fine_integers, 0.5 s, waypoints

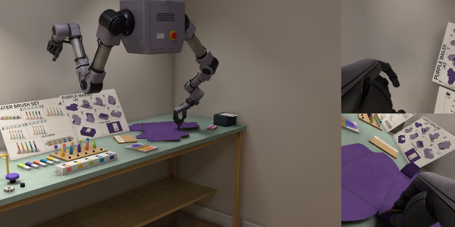R 290 -512 61, 4 5 -100, 65 76 7, 0, tips 14 38 124, 21 50 125, 5 50 125, -11 50 122, -28 48 109. L 520 236 496, 37 11 -92, -78 58 -24, 26, tips 15 -18 108, 23 -75 110, 5 -44 75, -11 -40 66, -27 -38 60. Base. Camera -1648 1605 693, 68 -71 -19, -72 -69 0
28953,-51157,6104,10795,29253,1017,0,1431,3809,12371,2060,4950,12537,500,5025,12470,-1099,4983,12209,-2835,4845,10936,52050,23618,49565,-12774,24327,-1022,2586,1497,-1835,10845,2344,-7482,10995,500,-4359,7465,-1129,-3996,6642,-2705,-3766,5994,0,0,0

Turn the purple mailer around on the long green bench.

28363,-52554,7456,11504,28906,964,0,2331,8009,9771,1867,2431,11162,500,4030,11937,-1000,4088,11711,-2942,4578,10843,52044,23611,49558,-12776,24324,-1017,2611,1523,-1914,10817,2380,-7507,10993,500,-4405,7438,-1134,-3945,6605,-2705,-3764,6025,-2,-18,-3
